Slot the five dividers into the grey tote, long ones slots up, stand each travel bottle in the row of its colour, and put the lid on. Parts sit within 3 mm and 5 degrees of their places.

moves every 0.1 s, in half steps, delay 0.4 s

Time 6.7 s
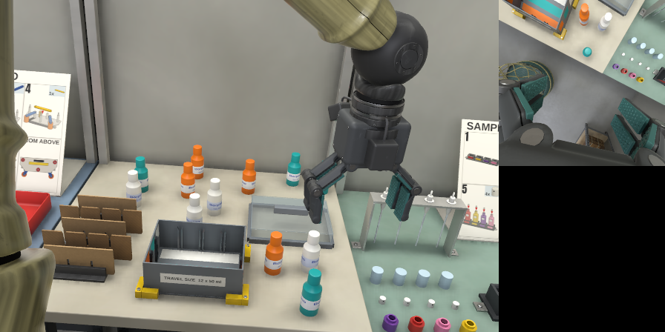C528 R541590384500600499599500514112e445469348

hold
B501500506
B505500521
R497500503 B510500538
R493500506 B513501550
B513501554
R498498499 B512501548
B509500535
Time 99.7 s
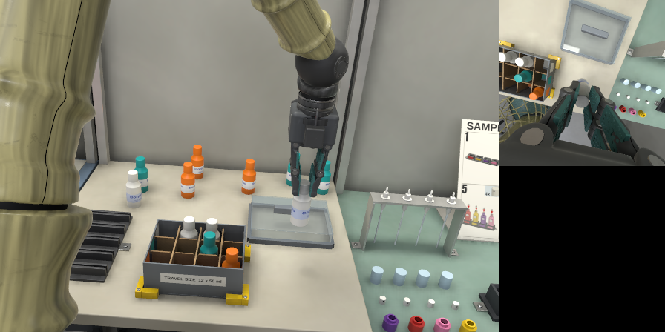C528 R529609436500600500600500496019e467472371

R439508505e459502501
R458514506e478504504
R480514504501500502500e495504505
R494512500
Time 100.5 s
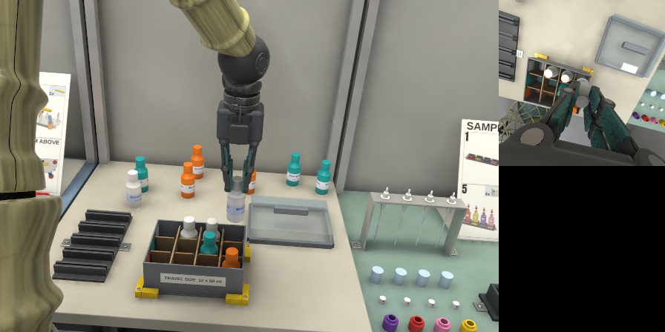C528 R500611439501600499600499497019e446471370

hold
R499500498
hold
hold
hold
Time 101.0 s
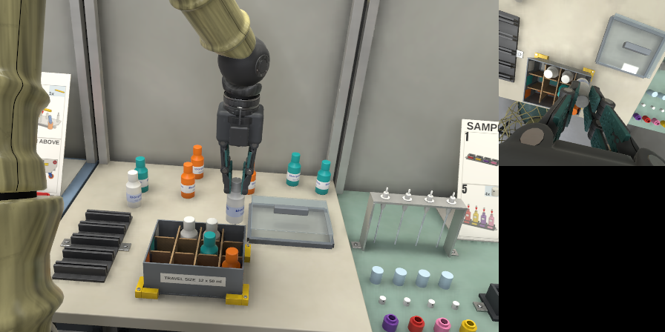C528 R500612439500600499600500497019e446471370

R499522498
R501548498501500502500
R502568499
R501574498
R499570498
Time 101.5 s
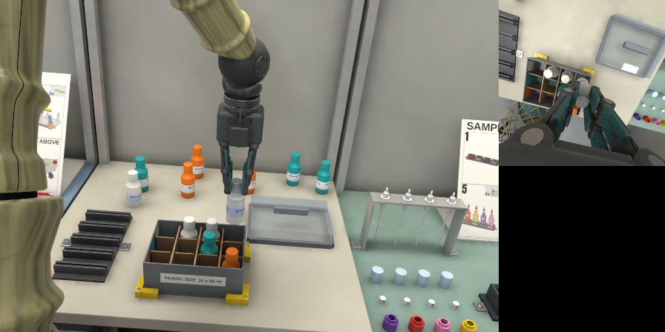C528 R500613439500600500600500497019e446471370

R498558499e517530537
R498544499e510524528
R498528501e509514516
R500512500e506506507
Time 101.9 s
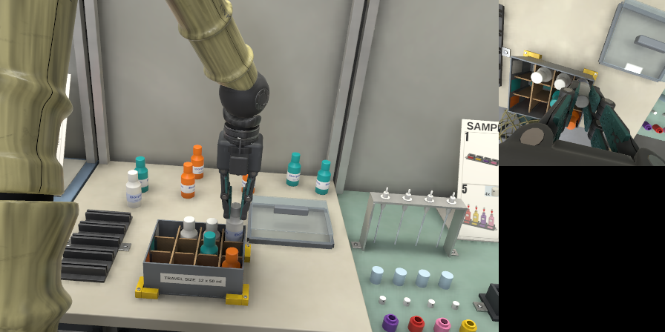C528 R500628439499600499600501497019e453476378

Re502502501
hold
hold
R499502498500500500511
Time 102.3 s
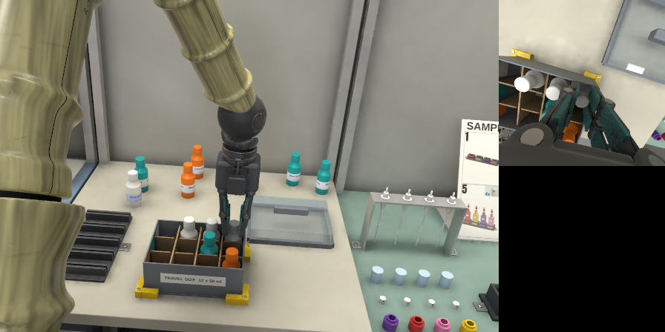C528 R500636439499600500600501497019e456481384

hold
hold
R500498500
hold
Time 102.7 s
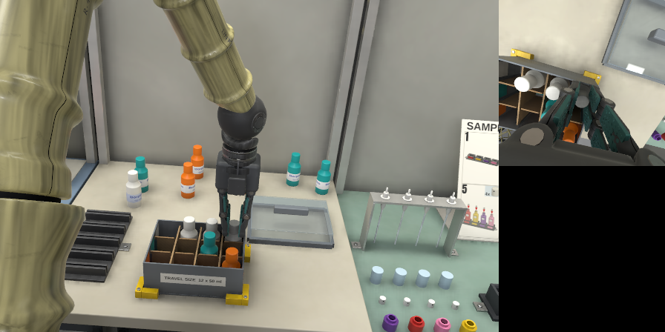C528 R500636439499600500600501497020e456481384

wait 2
R499472498
R497446503
R484438525
R471448552499500498512
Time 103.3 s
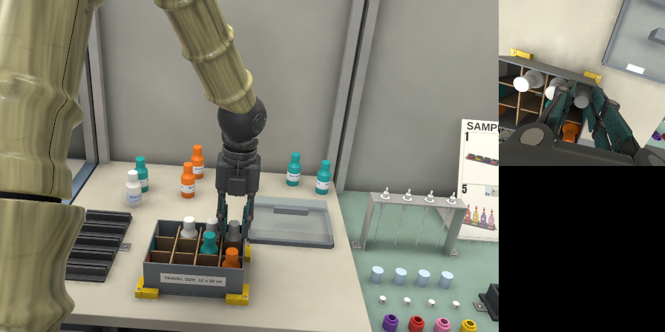C528 R500637439499600500600501497030e456481384

R462474578
R456496592
R456504592e465540543
R454504592501502502500e465542543
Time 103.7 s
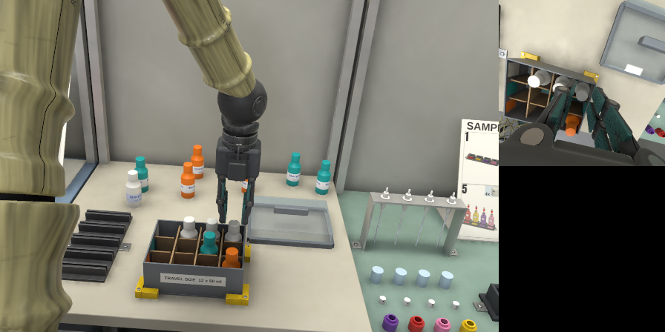C528 R499629440499600500600501497030e452477380

R452504593
R454504592
R456504592502500499500
R455504590
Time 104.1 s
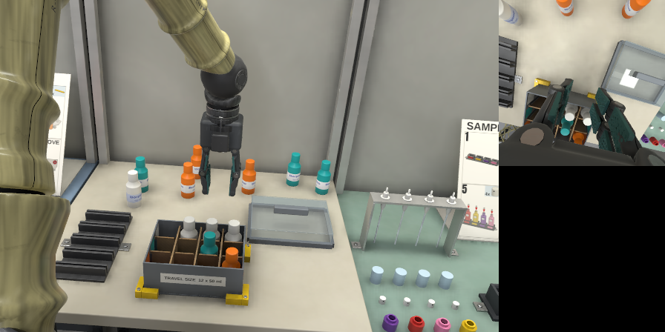C528 R490625460500600499600500497042e442483386

R457504583e477548536
R463502573
R472502556
R482502538
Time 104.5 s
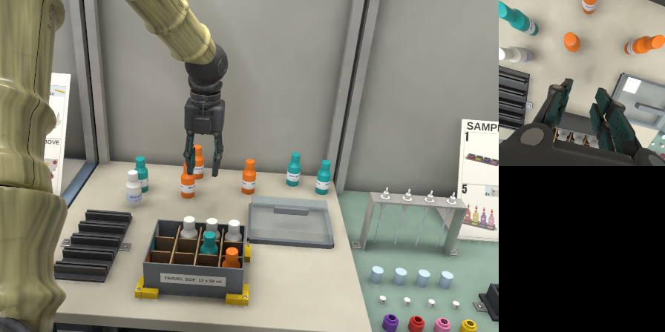C528 R481625478500600499600500496042e436494396

R491506519
R495508505
R499506498
hold
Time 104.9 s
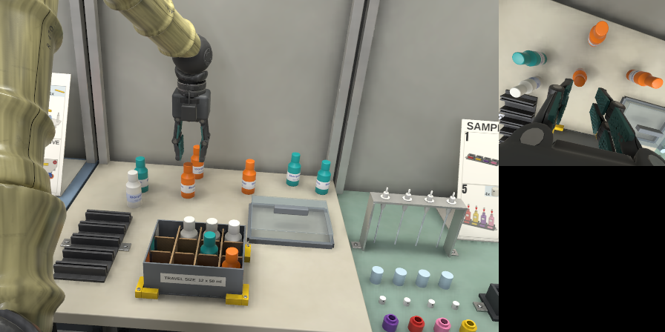C528 R472626495500600499600500496042e433503403

R500498500
hold
hold
hold
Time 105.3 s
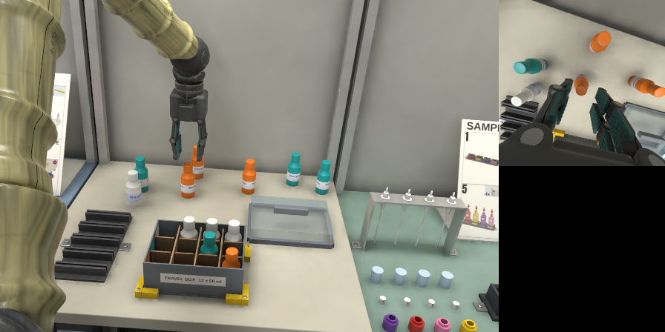C528 R470628499500600499600500496042e433505404

hold
R498514501
R496528501
R497536503500502500500
R497534503
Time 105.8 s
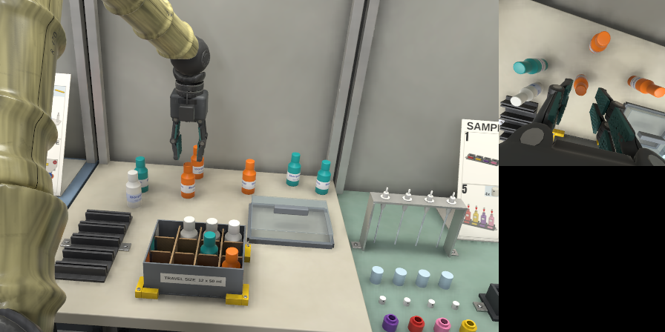C528 R471628499500600500600500496042e433505404

R498526501502500499500
R498516499
R498508499
hold
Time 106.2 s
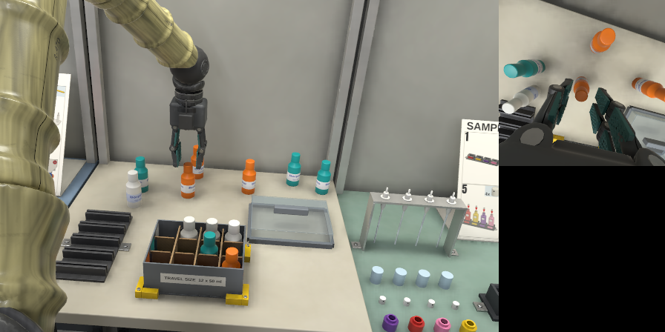C528 R470634500500600500600500495042e433508406

hold
R501498498500500500460
R499498498500500500460
R500500500500500500461e492504502
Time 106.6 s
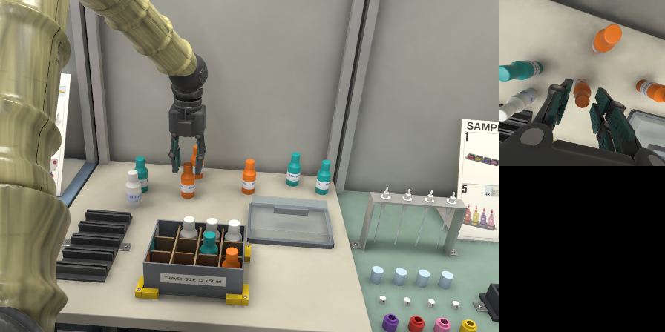C528 R470638500500600500600500496042e433510408

Re492504502
hold
hold
R498474499
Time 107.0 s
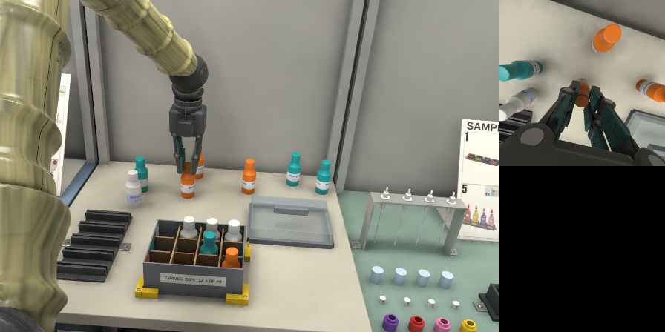C528 R470637500500600500600500496020e433510408

R498446499
R498416499
R499402496
R501400487e491454461
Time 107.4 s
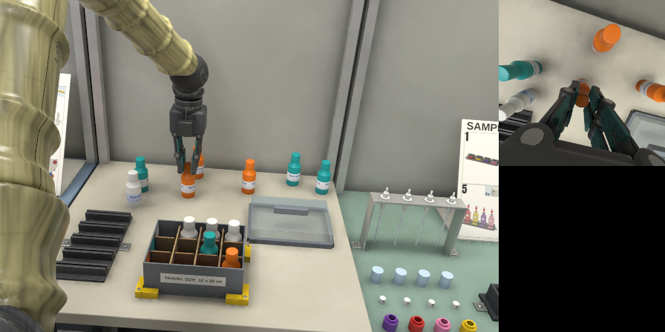C528 R470637500500600500600500496019e432510408

R498412471e485452456
R496442441
R496474412
R496492399
